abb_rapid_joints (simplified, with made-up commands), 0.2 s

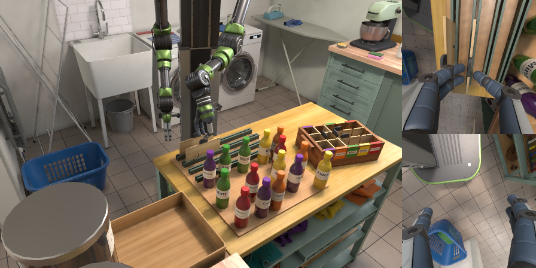R joints 3 -24 64 -2 -74 -1, 99 -225 696, 9 0 -100, 100 -1 9, 126, tips 0 -75 146, 12 74 147, -12 74 147. L joints -35 33 56 -31 -72 -116, 600 -92 1004, -8 -3 -100, 91 40 -8, 14, tips 0 16 145, 12 -15 147, -12 -15 147. Torso joints 829. Base. Camera 1658 -284 1731, -82 14 -56, 16 99 1
T_ROB_R: MoveAbsJ [3.0,-24.2,63.5,-1.6,-73.9,-1.5], v10, fine, tool0;
T_ROB_R: g_MoveTo 126.1;
T_ROB_R: Set_thumb [0.0,-74.9,145.6];
T_ROB_R: Set_index [11.5,73.7,146.7];
T_ROB_R: Set_middle [-11.5,73.7,146.7];
T_ROB_L: MoveAbsJ [-35.3,33.0,55.9,-31.5,-72.0,-115.6], v10, fine, tool0;
T_ROB_L: g_MoveTo 14.1;
T_ROB_L: Set_thumb [0.0,16.1,145.1];
T_ROB_L: Set_index [11.5,-15.3,147.0];
T_ROB_L: Set_middle [-11.5,-15.0,146.7];
Set_torso [829.0];
Set_base [0.0,0.0,0.0];

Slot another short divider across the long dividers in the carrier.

T_ROB_R: Set_index [11.5,73.6,146.8];
T_ROB_R: Set_middle [-11.5,73.6,146.8];
T_ROB_L: MoveAbsJ [-35.1,32.9,52.4,-31.6,-68.3,-114.1], v80, fine, tool0;
T_ROB_L: g_MoveTo 5.2;
T_ROB_L: Set_thumb [0.0,12.1,146.1];
T_ROB_L: Set_index [11.5,-9.3,147.0];
T_ROB_L: Set_middle [-11.5,-10.0,146.7];
